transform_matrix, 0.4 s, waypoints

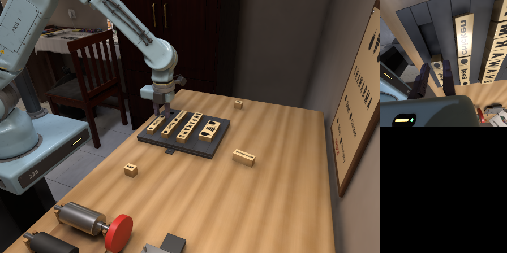R 502 242 49, 0 2 -100, 100 -2 0, 28. Base. Camera 843 -388 449, -32 78 -54, 93 37 -1
matrix: 0.019 1.000 -0.001 0.502 1.000 -0.019 0.023 0.242 0.023 -0.001 -1.000 0.049; gripper: 0.028
base: 0.000 0.000 0.000

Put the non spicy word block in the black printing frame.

matrix: -0.170 0.985 0.007 0.535 0.985 0.170 -0.016 0.227 -0.017 0.004 -1.000 0.067
